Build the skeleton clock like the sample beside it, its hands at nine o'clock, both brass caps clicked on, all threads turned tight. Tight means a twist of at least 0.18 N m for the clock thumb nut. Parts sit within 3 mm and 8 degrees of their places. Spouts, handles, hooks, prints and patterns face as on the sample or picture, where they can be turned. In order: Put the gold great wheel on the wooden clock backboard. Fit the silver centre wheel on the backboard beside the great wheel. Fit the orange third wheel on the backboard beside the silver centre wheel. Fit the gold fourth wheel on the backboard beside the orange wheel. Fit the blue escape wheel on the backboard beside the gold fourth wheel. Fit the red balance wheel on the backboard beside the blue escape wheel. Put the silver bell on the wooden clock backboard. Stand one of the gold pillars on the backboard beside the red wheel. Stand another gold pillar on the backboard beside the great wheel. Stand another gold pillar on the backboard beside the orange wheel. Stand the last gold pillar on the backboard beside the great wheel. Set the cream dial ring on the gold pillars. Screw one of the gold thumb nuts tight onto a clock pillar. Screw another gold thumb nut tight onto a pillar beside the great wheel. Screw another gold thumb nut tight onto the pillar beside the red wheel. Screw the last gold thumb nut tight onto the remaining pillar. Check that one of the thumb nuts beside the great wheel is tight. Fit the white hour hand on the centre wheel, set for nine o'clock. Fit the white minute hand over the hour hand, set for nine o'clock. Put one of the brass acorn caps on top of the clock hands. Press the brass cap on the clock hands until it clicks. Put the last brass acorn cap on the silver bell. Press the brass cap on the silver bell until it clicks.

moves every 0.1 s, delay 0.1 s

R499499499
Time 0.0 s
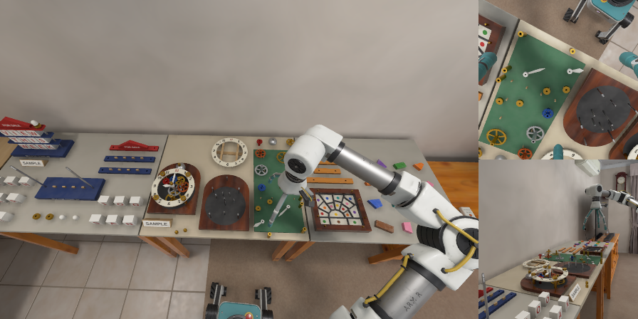C555 R538679323500600500400500508175t500404700i583548700m417548700e613618276 E505555

Rt500498499i502501499m498501499
Rt500490495i509505495m491505495
Rt500480489i517510489m483510489
Rt500476486i521512485m479512485
Rt500482488i516510487m484509487
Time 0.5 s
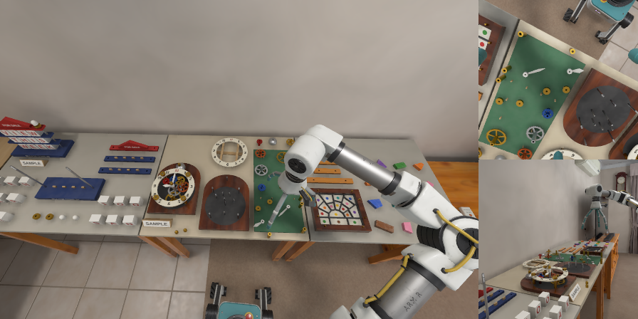C555 R538679323500600500400500508175t500384689i599557690m401557690e613618276 E505555

Ri509505492m491505492
Rt500497498
hold
Rt500501500i499500500m501500500
R500499505t500508503i494497503m506497503
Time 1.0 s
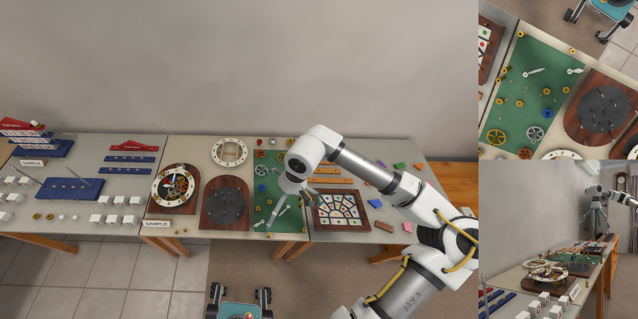C555 R538679323500600500400500508175t500375683i607562682m393562682e613618276 E505555

R503499516t500513507i489494508m511494508
R505499525t500513508i489494509m511494509
R506499529t500511508i490494509m510494509
R504499523t500512508i489494508m511494508
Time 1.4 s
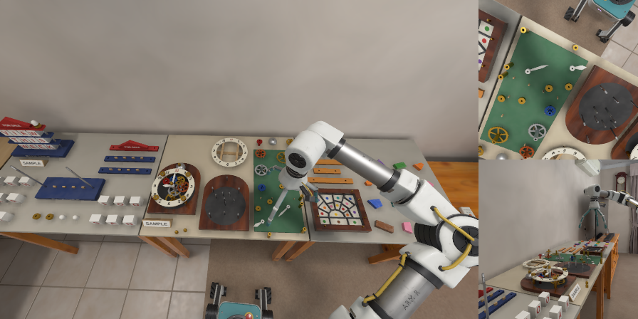C555 R540679329500600500400500509175t500390691i596556690m404556690e611619279 E505555

Rt500512508i488493508m512493508
Rt500513505i488493505m511493505
Rt500513502i490494503m510494503
Rt500512500i491495501m509495501
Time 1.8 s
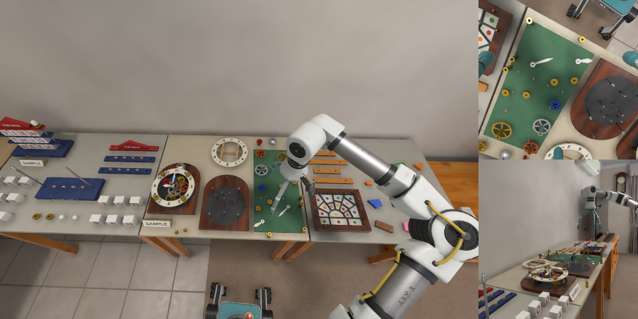C555 R541679334500600500400500508175t500403699i584549699m416549699e610619280 E505555

R499499499t500512500i490494500m511494500
Rt500512500i490494500m510494500
Rt500513500i490494500m510494500
R498498498t500512500i490494500m510494500
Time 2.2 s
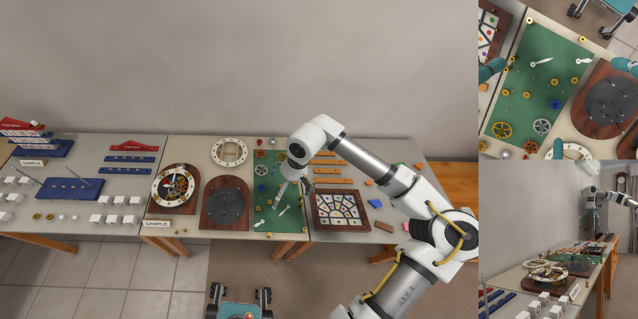C555 R541679334500600500400500508146t500422699i569540700m431540700e610619280 E505555

Rt500512500i490494500m510494500
Rt500512500i490494500m510494500
R498498499t500512500i490494500m510494500
Rt500512500i490494500m510494500
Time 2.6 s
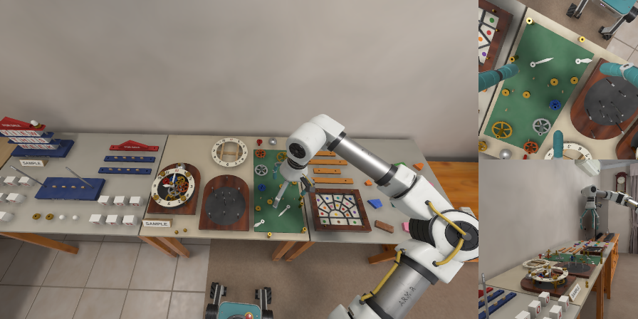C555 R541679333500600500400500509116t500438699i557533700m443533700e610619280 E505555

Rt500512500i490494500m510494500
Rt500512500i490494500m510494500
Rt500512500i490494500m510494500
Rt500512500i490494500m510494500
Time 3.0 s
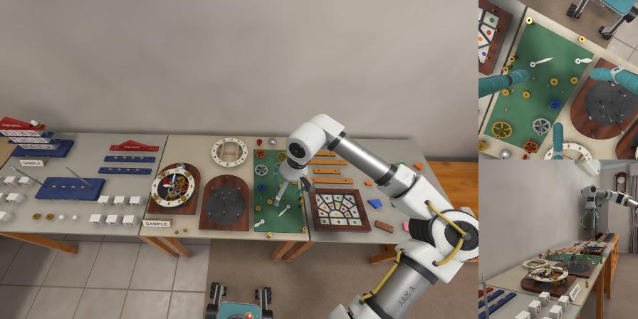C555 R541679333500600500400500508086t500453699i544525699m456525700e610619280 E505555

Rt500512500i490494500m510494500
R499500499t500512500i490494500m511494500
Rt500512500i490494500m511494500e502498498
Rt500512500i489494500m511494500
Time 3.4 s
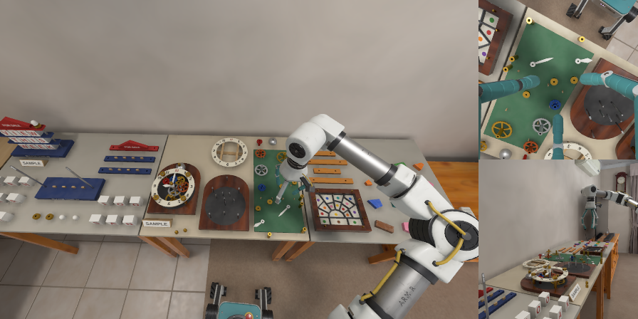C555 R541679333500600500400500508056t500469699i532518700m469518700e610619280 E505555

Rt500505500i489494500m511494500e501494498
Rt500505500i491495500m505497500e501494498
Rt500502500i496497500m505497500e501492498
Rt500504499i497498499m504498499e501492498
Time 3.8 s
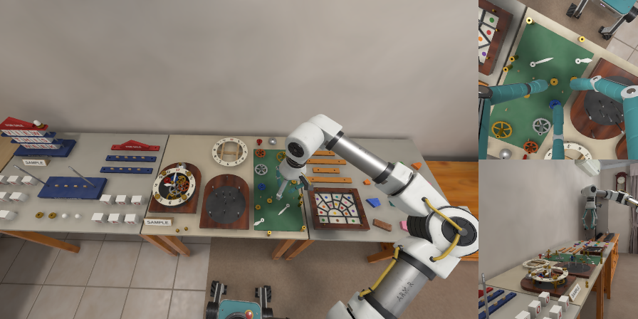C555 R541682337500600500400500508032t500478699i519511700m480512700e610619283 E505555

Rt500510497i489494496m513493496e502491498
Rt500500501i499500500m501500500e502490498
R499500499t500497501e502489498
Rm494503502e501488498
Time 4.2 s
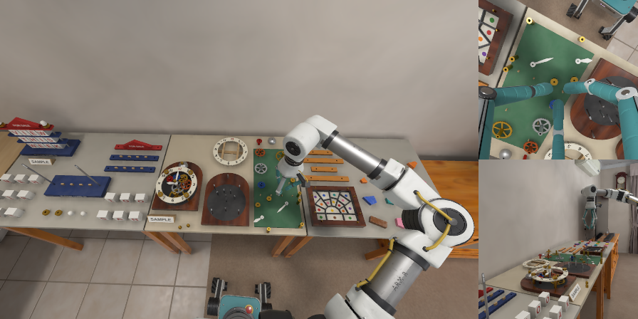C555 R541688342500600500400500508016t500485698i512507697m488507697e611622288 E505555

Re501487498
Re501487498
Re501487499
Re501487499
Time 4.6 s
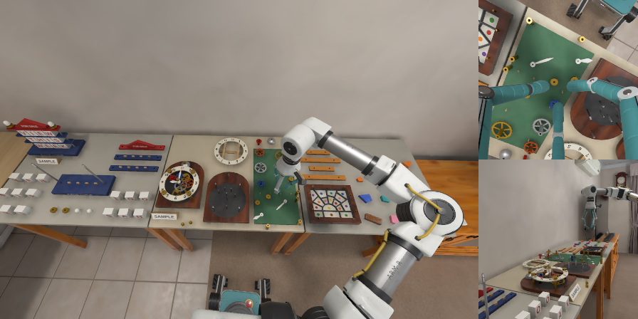C555 R542697349500600500400500508028t500480699i517510699m483510699e611624294 E505555

Re501487499
Re501488500
Re501487500
Re501487500
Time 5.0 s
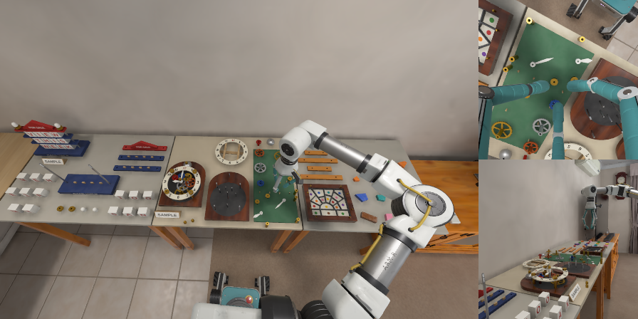C555 R542705353500600500400500508028t500480699i517510699m483510699e611627298 E505555

Re501488500
Re501489500
Re501490501
Re501489501
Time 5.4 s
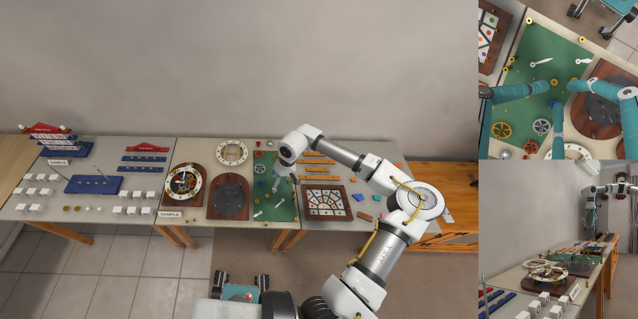C555 R542713357500600500400500508028t500480699i517510699m483510699e611630302 E505555

Re501488501
Re501488501
Re501488501
R499498499e501489501
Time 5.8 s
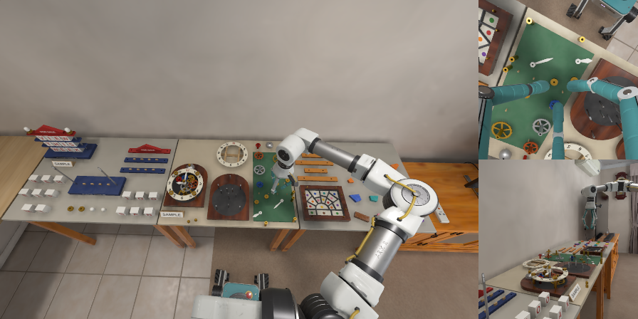C555 R543720359500600500400500508028t500479699i517510699m483510699e611633305 E505555

Re501490501
Re501490501
Re501490502
Re501489502
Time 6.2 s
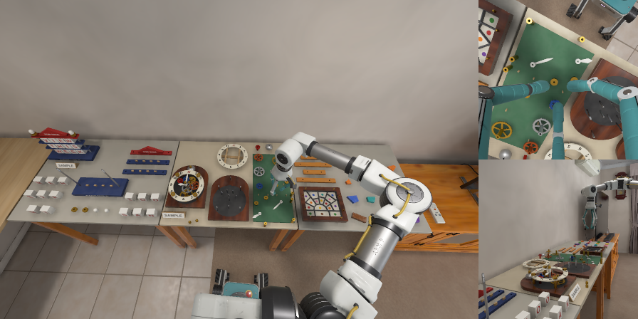C555 R543728361500600500400500508028t500479699i517510699m483510699e611636307 E505555

Re501488502
Re500488503
Re500490502
Re500492502
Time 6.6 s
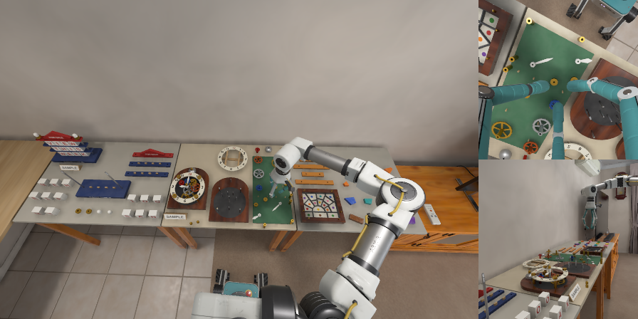C555 R543736361500600500400500509028t500479699i517510699m483510699e611640309 E505555

Re501494501
R498497499
Re501496500
hold
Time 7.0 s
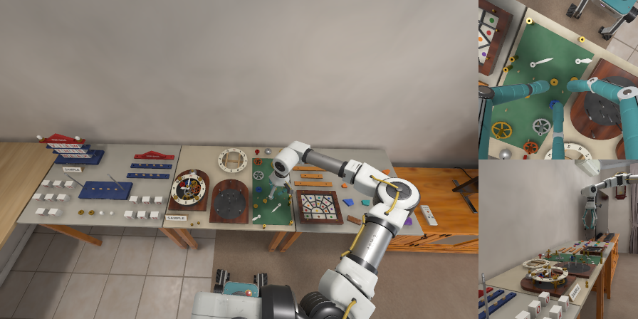C555 R543742361500600500400500509028t500480699i517510699m483510699e610642310 E505555

hold
hold
hold
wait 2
R499500498500498501500
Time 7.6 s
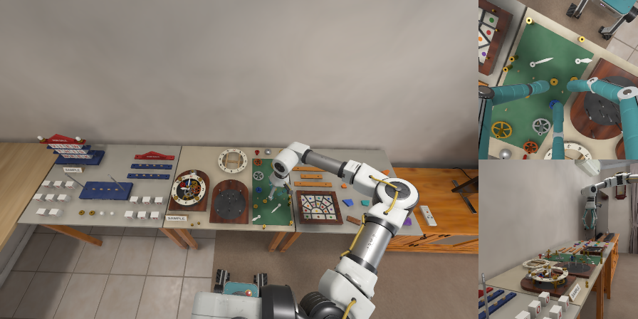C555 R543742361500600500400500508028t500480699i517510699m483510699e610643310 E505555

R500503497499496503500
R501507496499494505500e510514494
R502509496499492506500e513521492
R503512496499489508500e516526489
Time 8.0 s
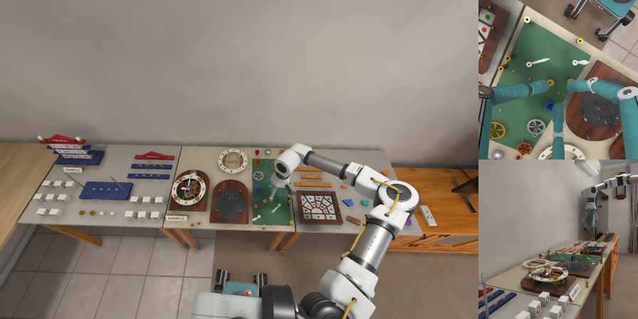C555 R543745361495600498400495502028t500480699i517510699m483510699e613647309 E505555

R506515494499487509500e520531484
R510517493499486510500e523533480
R515518492500485511500
R519520491502484512500e526536469
